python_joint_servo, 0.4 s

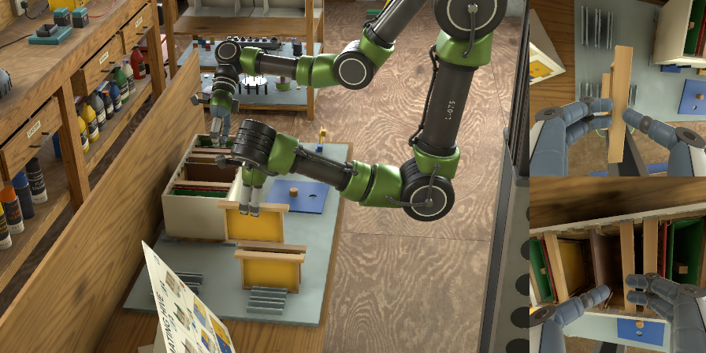R joints 11 28 66 52 -96 81, 650 -216 173, 12 20 -97, 1 -98 -20, 19, tips 0 -19 129, 12 18 131, -12 18 131. L joints 6 1 113 52 -105 97, 485 158 227, 15 -16 -98, -3 -99 15, 10, tips 0 14 129, 12 -13 130, -12 -13 130. Torso joints 825. Base. Camera 196 1521 1089, 16 -85 -49, -99 -16 -4
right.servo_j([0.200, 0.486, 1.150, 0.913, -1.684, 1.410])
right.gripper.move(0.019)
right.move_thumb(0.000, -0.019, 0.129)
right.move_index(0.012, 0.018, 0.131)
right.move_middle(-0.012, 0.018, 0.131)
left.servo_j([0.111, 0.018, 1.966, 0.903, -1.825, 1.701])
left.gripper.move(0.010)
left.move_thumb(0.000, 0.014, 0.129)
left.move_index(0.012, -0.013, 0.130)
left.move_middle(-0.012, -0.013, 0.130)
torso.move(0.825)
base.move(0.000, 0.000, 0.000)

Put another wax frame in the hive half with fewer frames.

right.servo_j([0.130, 0.284, 1.499, 0.906, -1.718, 1.564])
right.move_index(0.012, 0.017, 0.131)
right.move_middle(-0.012, 0.017, 0.131)
left.servo_j([-0.129, 0.176, 1.831, 0.824, -1.659, 1.843])
left.gripper.move(0.000)
left.move_thumb(0.000, 0.007, 0.125)
left.move_index(0.012, -0.008, 0.128)
left.move_middle(-0.012, -0.007, 0.127)
